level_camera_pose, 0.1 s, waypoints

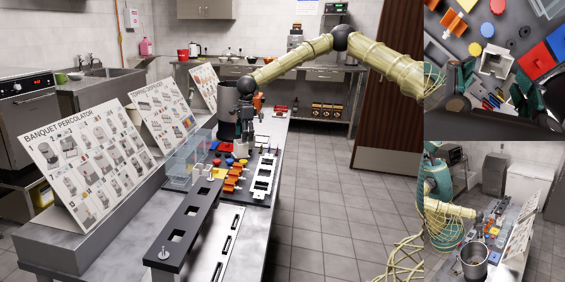R 151 481 1247, 0 100 0, -24 0 97, 80. Base. Camera 614, 0 38 93, 100 0 0
R538620562500600500476500597080 B500500500

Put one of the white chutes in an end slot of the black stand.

R535620561500600500476500597080 B500500501
